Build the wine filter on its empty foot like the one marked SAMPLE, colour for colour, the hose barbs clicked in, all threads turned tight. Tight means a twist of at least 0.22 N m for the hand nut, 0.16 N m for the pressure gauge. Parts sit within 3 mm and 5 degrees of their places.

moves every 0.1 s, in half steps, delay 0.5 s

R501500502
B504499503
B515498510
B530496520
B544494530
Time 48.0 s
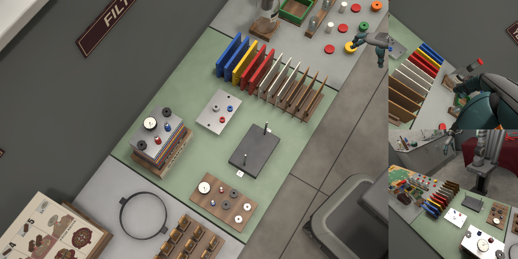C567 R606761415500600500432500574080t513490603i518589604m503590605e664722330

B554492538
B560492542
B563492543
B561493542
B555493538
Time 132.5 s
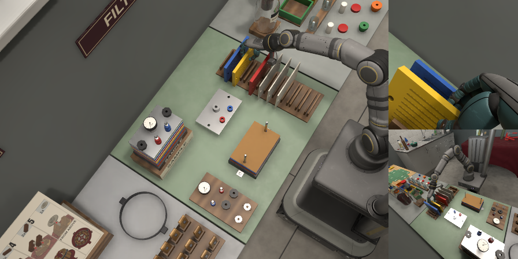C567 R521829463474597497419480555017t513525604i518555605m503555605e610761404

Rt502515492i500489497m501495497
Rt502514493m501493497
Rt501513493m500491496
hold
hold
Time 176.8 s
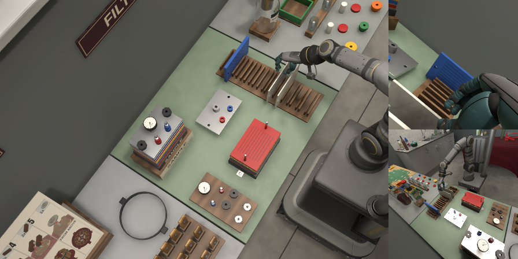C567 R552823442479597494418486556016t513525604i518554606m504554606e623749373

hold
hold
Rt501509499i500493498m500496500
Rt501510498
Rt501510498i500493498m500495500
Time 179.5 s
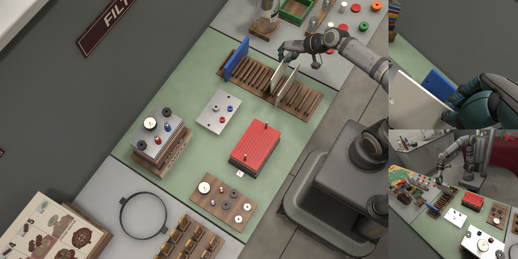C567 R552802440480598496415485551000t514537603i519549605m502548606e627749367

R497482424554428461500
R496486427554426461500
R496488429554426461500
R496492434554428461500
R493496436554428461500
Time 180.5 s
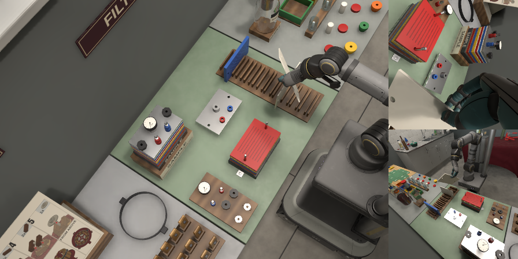C567 R552787413501580560411528463000t514537603i519549605m502548606e636751352

R475522438554428461500
R470528434554428461500
R467534433554428461500
R462540429552428462500
R461546427552430462500
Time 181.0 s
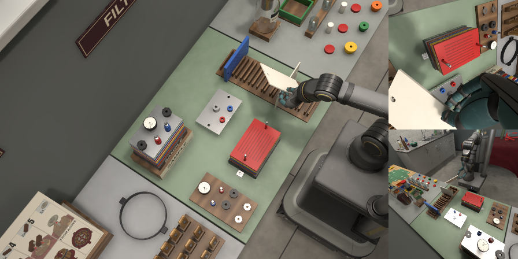C567 R549788401482555582448565445000t514537603i519549605m502548606e640753349

R460552421547436466500
R463560419540444470500e469492508
R468564423528460480500
R475566431518474487500
R484562444
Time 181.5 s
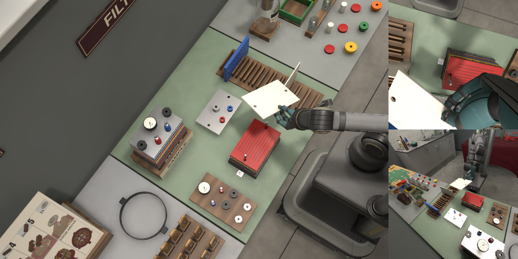C567 R542794387452532582494592461000t514537603i519549605m502548606e641753350

R488556455
R492544469500498500500
R495534482
hold
hold
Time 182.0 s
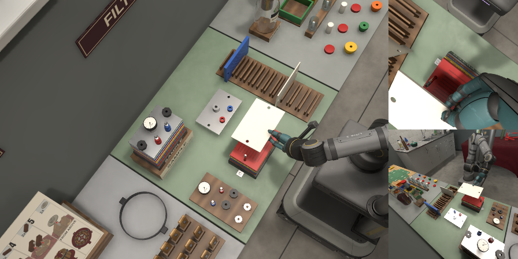C567 R535806371432523570519597486000t514537603i519549605m502548606e635751352

hold
hold
hold
hold
R500500504
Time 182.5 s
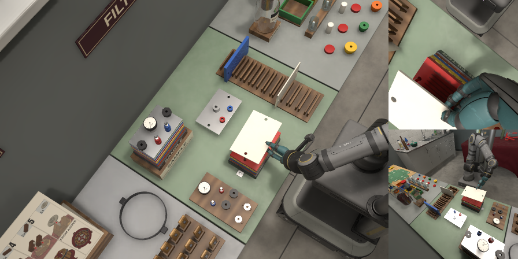C567 R533813365431523569520597488000t514537603i519549605m502548606e629750355

hold
hold
hold
R501510502505504504500
R501520502507506507500
R501526502508508509500
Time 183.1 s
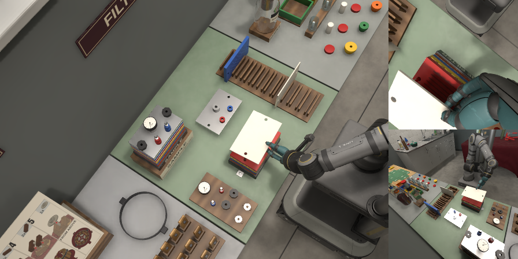C567 R533814365431523569520597487000t514537603i519549605m502548606e629750355

R500526500505506508500e481500500
R500524500e484500501
R500522500e487500501
R501520502e487500506
R501518502e487500506
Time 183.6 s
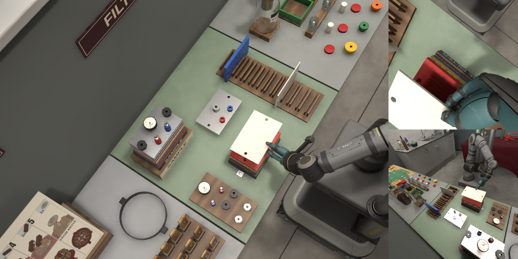C567 R534815366432520571517598489000t514537603i519549605m502548606e628750355

R499512503e492500505
Re495500503
R499502503
hold
hold
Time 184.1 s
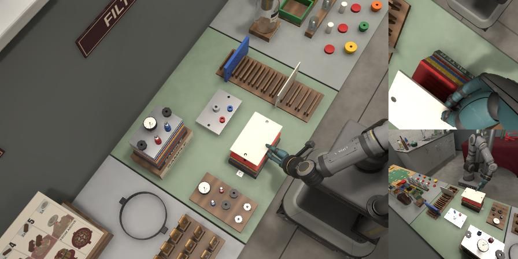C567 R534820365433516572514599491000t514537603i519549605m502548606e624750355

R499500503498500497500
R499502503495500492500e494498506
R499508503490500485500e488498507
R498514504485500481500e485500507
R497518502484500479500e484502501
R497518502485500481500e484504494
R497514502e489502490
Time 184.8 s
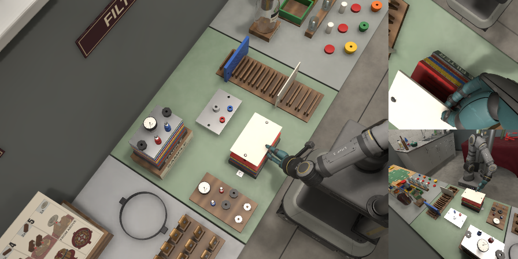C567 R534821365433517572515598491000t514537603i519549605m502548606e623750356

R499508503
hold
hold
hold
R499502503t500505498i500497499m501500500
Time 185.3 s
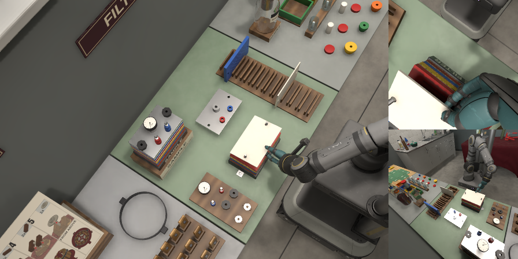C567 R533824366436530570526595483000t514537603i519549605m502548606e620750357

Rt500499500i500499500m500499500
R501504502i500501500m500501500
R502502499t500499500i500502500m499501500
R505500497t500499500i500503500m500503500
R508500495t500498500i500503500m500503500
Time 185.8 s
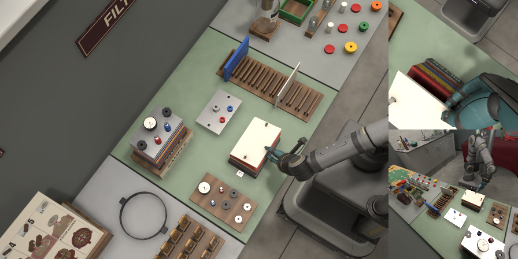C567 R533826366437534570529594481000t514537603i519549605m502548606e620750356

R516500492t500491501i500506500m500506500
R521502489499500498500t499491501i499505500m501504500
R528498487t499492501
R525492491497504499500i499500500m501501499
R524476511492512505500t500497500
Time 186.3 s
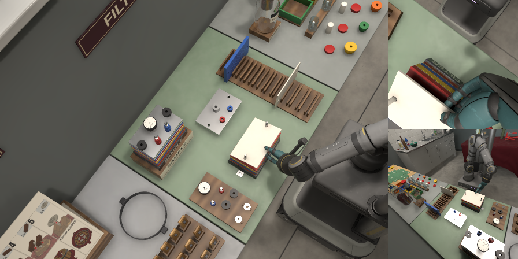C567 R534826365437533570529594481003t514535603i519551606m502550606e620750356

R518460536484524512500
R511448566472542523500
R506444588463556531500
R500452597456568535500
R497460596452574537500
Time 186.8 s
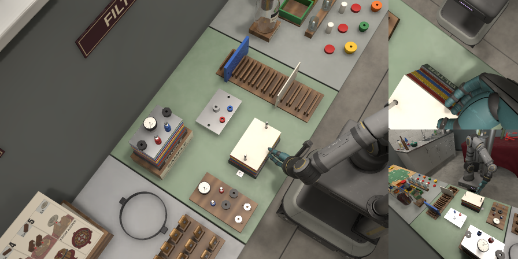C567 R538826363437534570529594480018t513525605i518557606m503555606e618749367

R489466592451576538500
R486472590451576538500
R482476587451574538500
R477478588451574538500
R474480590451574538500
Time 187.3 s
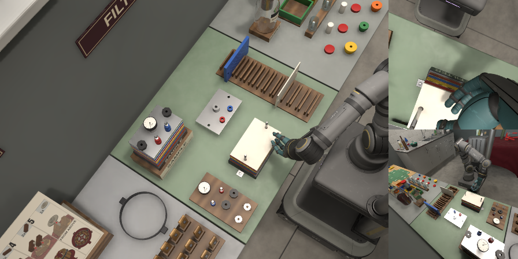C567 R541818375453541578508590457020t513523604i518556606m503556605e618754394

R469482593449576539500e529510512
R465486595449576539500
R462488597449574539500
R460490598451574538500
R459492604451574538500
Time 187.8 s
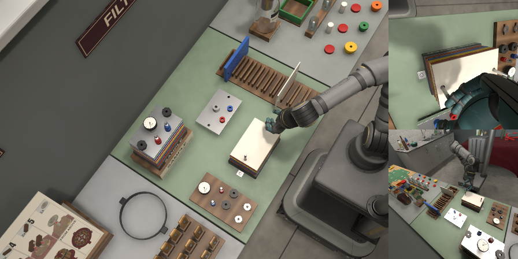C567 R539813393481560578458566438020t513523604i518556606m503556605e627759404

R457494608451574538500
R456498613449574539500
R454502619449574539500
R456506622449574539500
R458510628451574538500
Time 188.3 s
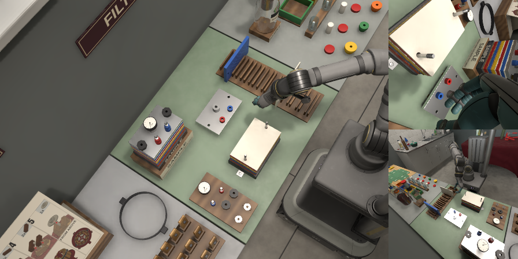C567 R532811411498583556416529455020t513523604i518556606m503556605e631761407

R461514629452574537500e470530531
R465518628456568535500e468534535
R469524624461560532500e467538537
R475530610470546524500e469540536
R481534597480532517500
